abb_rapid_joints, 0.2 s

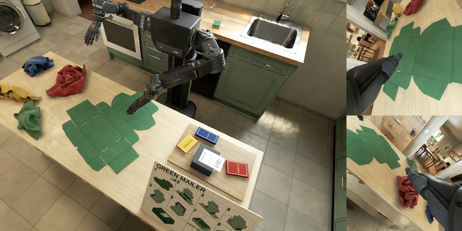R joints -66 59 96 136 91 -81 15, 300 -429 1061, 0 0 -100, 100 0 0, 24, tips 46 87 62, 22 120 83, 4 128 86, -15 122 82, -34 103 72. L joints 111 32 -121 93 99 -40 -1, 576 92 956, 6 19 -98, -56 82 13, 24, tips 47 -88 62, 22 -121 81, 3 -128 85, -15 -122 81, -34 -104 71. Torso joints 692. Base. Camera 1068 487 1769, -54 -24 -81, -47 88 5
T_ROB_R: MoveAbsJ [-66.4,58.8,96.0,135.9,91.0,-80.9,15.0], vmax, fine, tool0;
T_ROB_R: g_MoveTo 24.2;
T_ROB_R: Set_thumb [46.3,87.1,62.5];
T_ROB_R: Set_index [22.2,119.5,82.9];
T_ROB_R: Set_middle [4.0,128.3,85.9];
T_ROB_R: Set_ring [-14.9,121.5,81.6];
T_ROB_R: Set_little [-33.8,103.4,71.6];
T_ROB_L: MoveAbsJ [110.6,31.7,-121.1,92.8,98.5,-40.2,-0.9], vmax, fine, tool0;
T_ROB_L: g_MoveTo 24.3;
T_ROB_L: Set_thumb [46.7,-87.6,62.0];
T_ROB_L: Set_index [22.2,-120.5,81.4];
T_ROB_L: Set_middle [3.1,-128.4,85.3];
T_ROB_L: Set_ring [-14.6,-122.5,81.4];
T_ROB_L: Set_little [-33.6,-104.3,70.6];
Set_torso [691.8];
Set_base [0.0,0.0,0.0];

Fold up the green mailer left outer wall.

T_ROB_R: MoveAbsJ [-66.4,58.8,95.8,135.9,90.9,-80.8,15.0], vmax, fine, tool0;
T_ROB_R: g_MoveTo 24.3;
T_ROB_R: Set_thumb [46.5,86.6,62.9];
T_ROB_R: Set_index [22.3,120.4,81.3];
T_ROB_R: Set_middle [4.1,129.1,85.6];
T_ROB_R: Set_ring [-15.0,121.5,81.6];
T_ROB_R: Set_little [-33.8,103.5,71.8];
T_ROB_L: MoveAbsJ [110.8,32.5,-120.9,92.0,105.4,-46.1,2.8], vmax, fine, tool0;
T_ROB_L: g_MoveTo 24.7;
T_ROB_L: Set_thumb [46.6,-87.6,62.0];
T_ROB_L: Set_ring [-14.7,-123.6,80.5];
T_ROB_L: Set_little [-33.6,-104.3,70.7];
Set_base [0.1,-0.2,0.0];
